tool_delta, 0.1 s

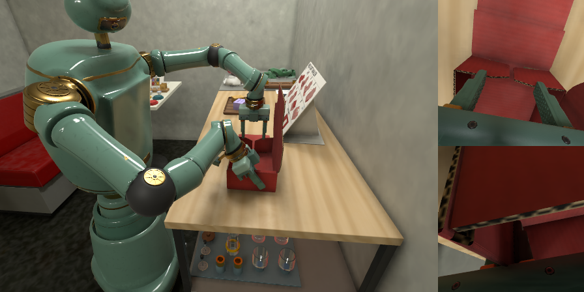R 115 471 576, 56 82 -9, 16 1 99, 9. L 120 419 809, 1 100 1, 99 -1 -17, 68. Base. Camera 1300, -2 50 87, 100 4 0

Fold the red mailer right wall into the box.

R507500512501496499497 L501499510501500500501 B500500500
